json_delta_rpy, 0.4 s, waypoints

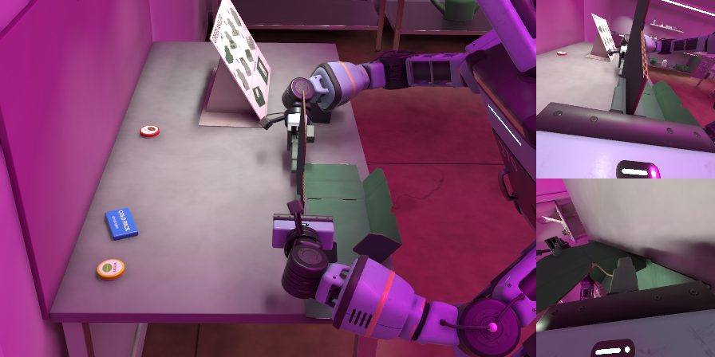R 550 -231 46, 11 83 -55, -7 -55 -83, 0. L 579 65 150, -10 -100 0, -100 10 -2, 3. Base. Camera 742 1122 888, -8 -84 -54, -100 8 2

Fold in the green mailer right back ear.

{"right": {"position": {"x": -49.8, "y": 47.5, "z": -2.2}, "rotation": {"roll": 3.9, "pitch": -0.5, "yaw": -13.2}}, "left": {"position": {"x": -0.5, "y": 0.1, "z": -9.9}, "rotation": {"roll": 0.6, "pitch": 0.5, "yaw": 0.3}, "grip": 0.00}}
